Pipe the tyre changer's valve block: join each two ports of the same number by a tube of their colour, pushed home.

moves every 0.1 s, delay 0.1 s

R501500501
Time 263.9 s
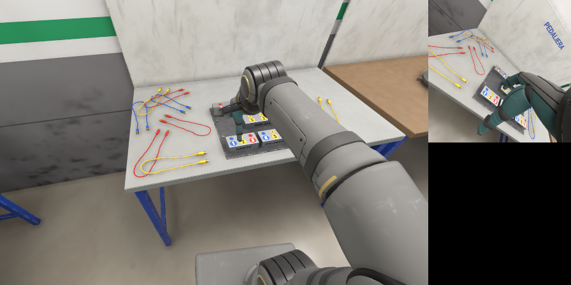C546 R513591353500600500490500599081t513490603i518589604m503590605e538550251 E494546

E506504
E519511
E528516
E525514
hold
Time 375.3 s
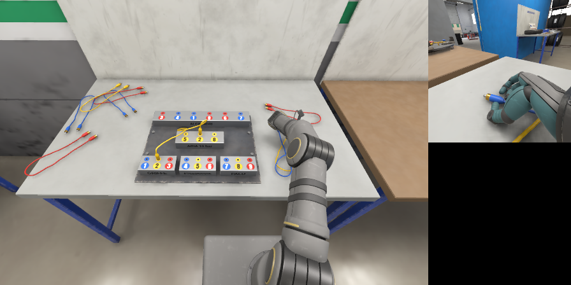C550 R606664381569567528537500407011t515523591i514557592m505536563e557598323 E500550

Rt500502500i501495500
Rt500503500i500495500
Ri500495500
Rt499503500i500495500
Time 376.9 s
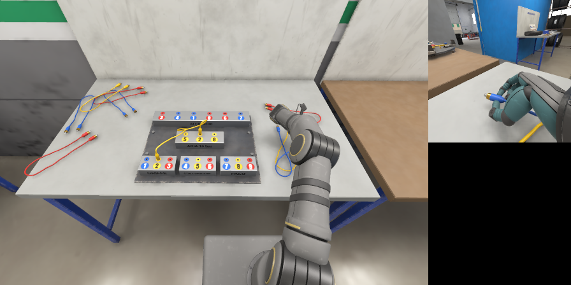C550 R605654381569567528538500407004t514526591i516547592m505538559e556592321 E500550

hold
hold
Rt501507497i500494497m500500497
hold
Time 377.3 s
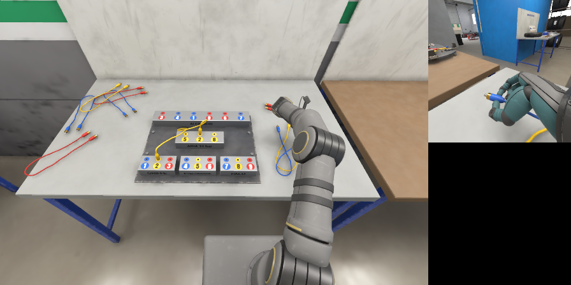C550 R606647381569567528538500407004t514526591i516547592m505538559e556589319 E500550

hold
hold
Rm500500498
B501501500
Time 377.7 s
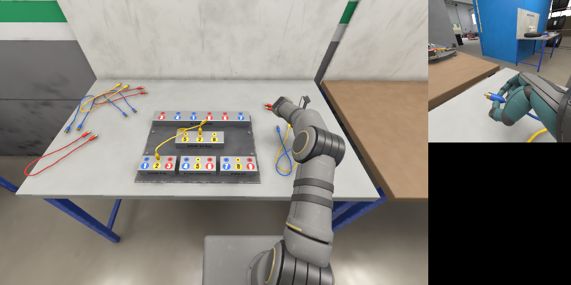C550 R606647381569567528537500407004t515526591i515547592m505538556e556589319 E500550

B509505500
Rm500500498 B523512499
B538519499
R498501503 B547524498
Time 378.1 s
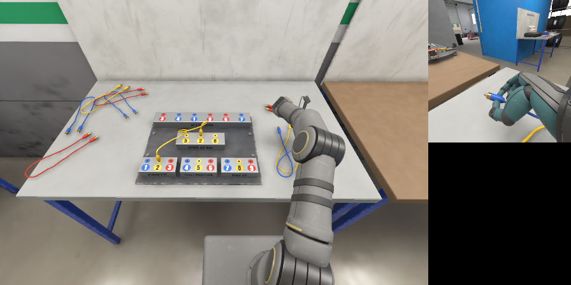C550 R605647381569567528537500407004t515526590i515547592m505538554e556589321 E500550

B550526498
B546525498
B537520499
B523512499
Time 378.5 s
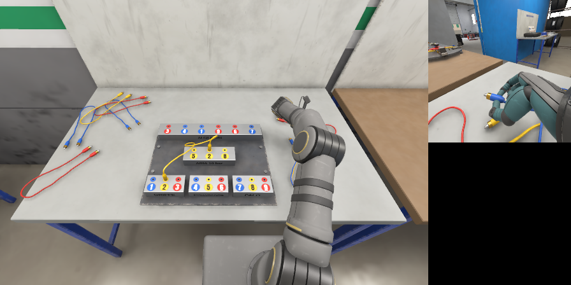C550 R606647380569567528537500407004t515526590i515547592m505538553e556588320 E500550

hold
hold
hold
hold
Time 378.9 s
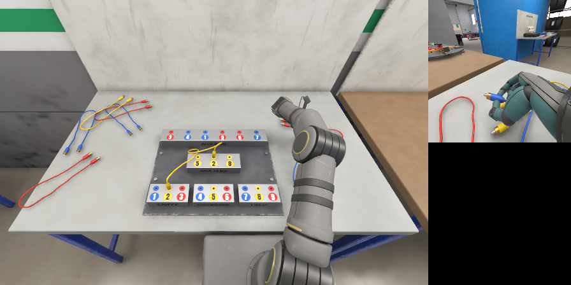C550 R605647380569567528537500407004t515526590i515547592m505538553e556588319 E500550

hold
hold
hold
R495486500499497502500
R489473501498492505500
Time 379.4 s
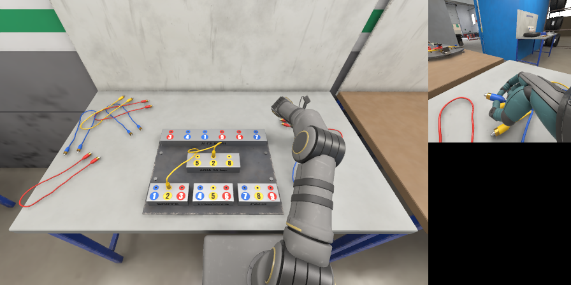C550 R605647381569567528537500407004t515526590i515547592m505538553e556588319 E500550

R481462503495484509500
R474460503492477514500
R471462504490471516500t501508497i502493496
R470465504488469517500t501509497i502492496
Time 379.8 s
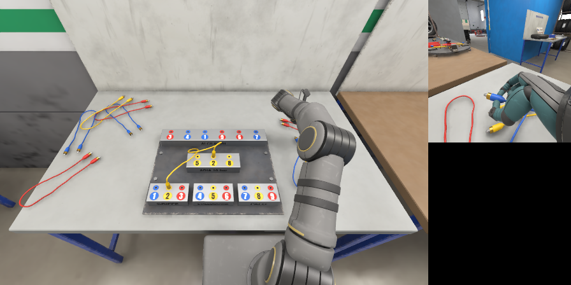C550 R601639382560573533549500413004t515526590i515547592m505538553e556579315 E500550

R470468505486467516500t501510496i502491495
R471471506485467515500t501511496i501490494
R472473506483467514500t501509496
R473474506482467513500t501505498i499494496
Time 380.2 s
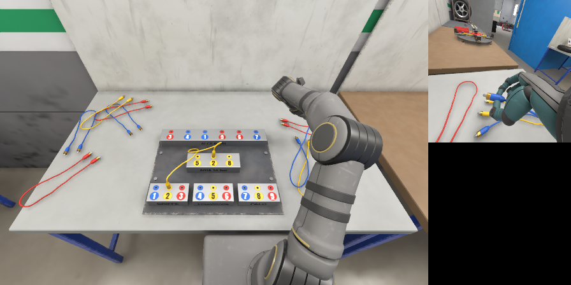C550 R590629383533586538575500434003t514527590i517548592m505538553e556568306 E500550

R474475506481467511500t502505498
R475476507481467510500
R474478507480468509500t502506498i501494497
R474479508479468507500
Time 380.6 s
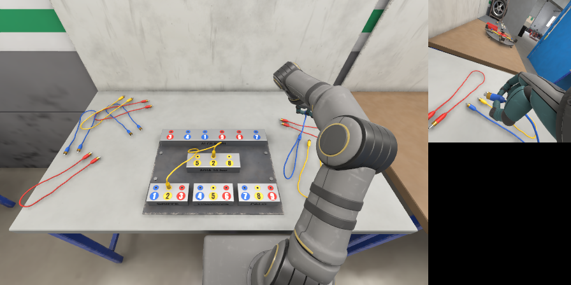C550 R581622385510596528593501464004t514526590i515548592m505538553e556564302 E500550

R473480507478468505500
R472481508478467503500
R470482508478467501500
R470484508478467499500
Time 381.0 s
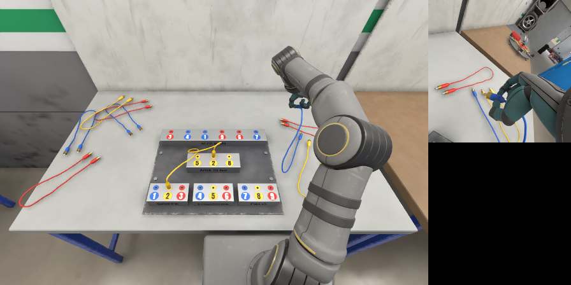C550 R572615387497600504600503501004t515527590i516548592m505538553e554566305 E500550

R468486508478468498500
R466489508479468496500
R463493508479468494500
R462498508480468492500
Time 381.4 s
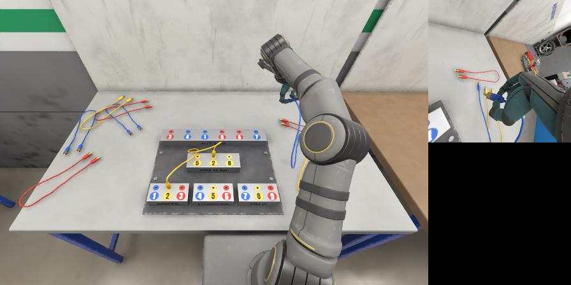C550 R562610389502598480594505534004t515527590i516548592m505538553e549570310 E500550

R462507508480468491500
R464516507481468489500
R469528506482468488500
R475537504484468486500
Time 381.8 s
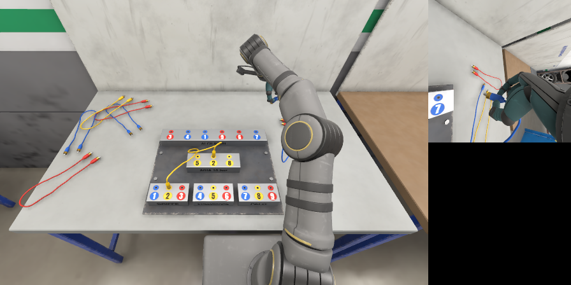C550 R551612390521591464578507563004t515527590i516548592m505538553e543574314 E500550

R482547503486470486500
R487554502488473486500
R491557501491481490500
R494556500
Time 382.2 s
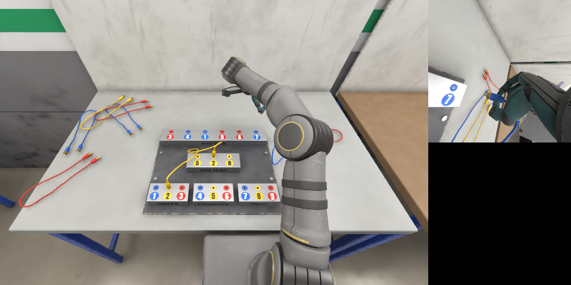C550 R546624391544581461558508581004t515527590i516548592m505538553e542575315 E500550

R497548500
R500539500
R500525500
hold
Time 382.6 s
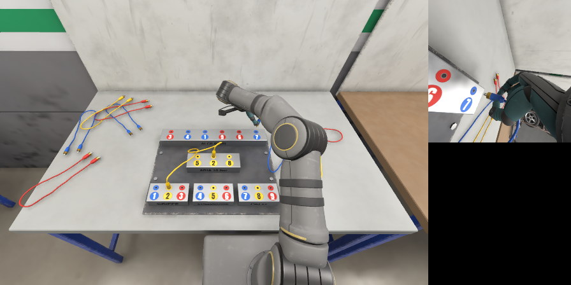C550 R545641392551577461551509586004t515527590i516548592m505538553e542580318 E500550

hold
hold
hold
R501502499501500497500
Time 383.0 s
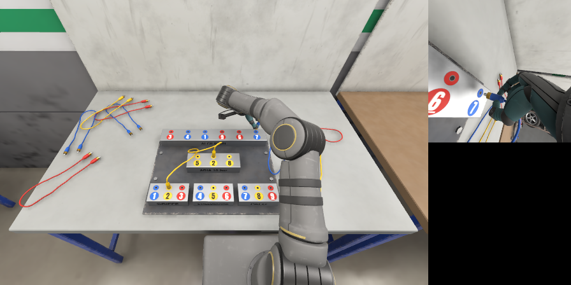C550 R545643392551577462551509586004t515527590i516548592m505538553e542580318 E500550

R500503499501500493500
R500505499502500490500
R499505499502500489500
R500505499501500491500
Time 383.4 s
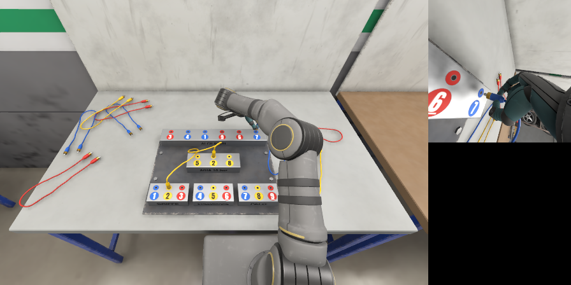C550 R545644391555574462551505586004t515527590i516548592m505538553e540581319 E500550

R500505499
R500504500
R501504500
R501504500
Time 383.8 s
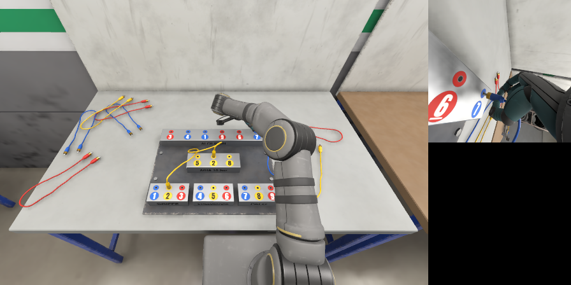C550 R545645391561570463551501586004t515527590i516548592m505538553e538583320 E500550

R501505499
hold
Rt502508497i501492496
R500503500t502509496i501491495
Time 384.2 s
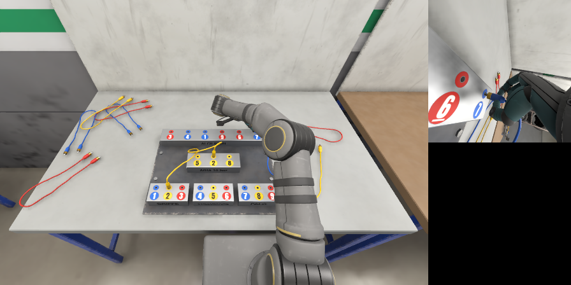C550 R545646391561570463551500586004t514527590i516548592m505538553e538583320 E500550

Rt502510496i501490495
Rt502511495i502489494
Rt503512495i503488493
Rt503514494i503486492
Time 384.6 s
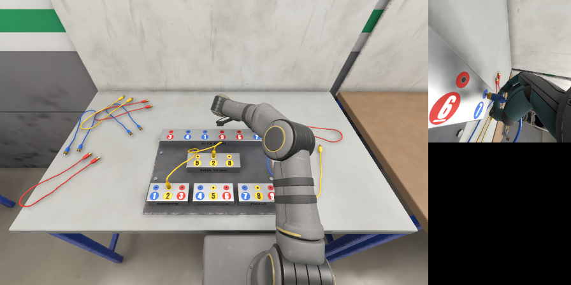C550 R545646391561570463552500586003t514527590i515547592m505538553e538583320 E500550

R500504499t503518491i503483488
R500505499i504482488
R500507499t503518490
R500508498
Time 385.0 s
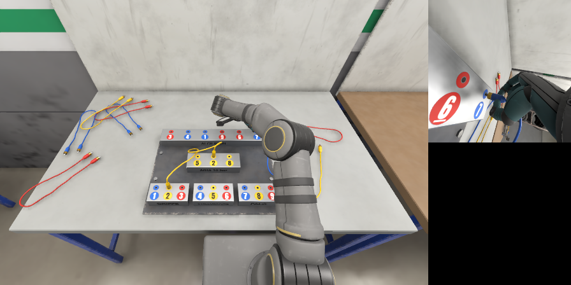C550 R545646391561570463552500586003t514528590i515548592m505538553e538583320 E500550

R500508498
Rt504518491
hold
hold
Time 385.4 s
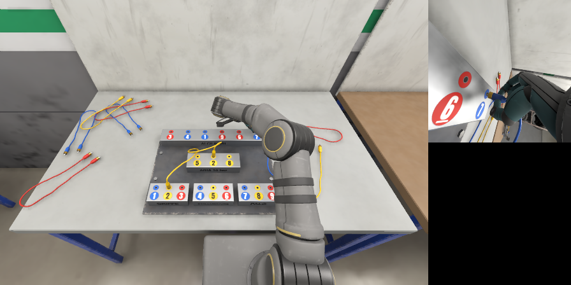C550 R545647391561570463552500586002t514528589i515548592m505538553e538583320 E500550

R499507499t504520488i505479484
R499509499t506526483i507475478
R498511499t506526482i507474477
R498511499t505527482
R498511499
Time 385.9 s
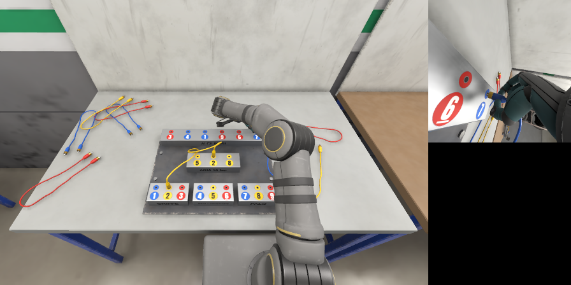C550 R545648391561570464552499586002t514529589i515548592m505538553e538584321 E500550

hold
hold
hold
R498509499
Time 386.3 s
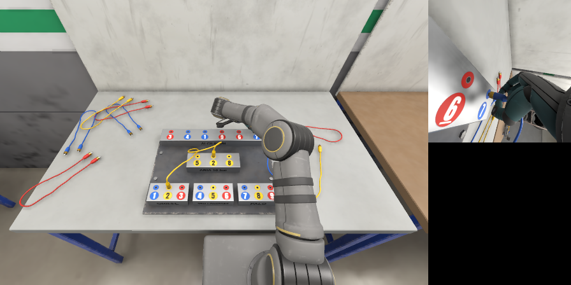C550 R545648391561570464552499586000t512530588i515548592m505538552e538584321 E500550

R498510499
R498511500
hold
hold
R497511499
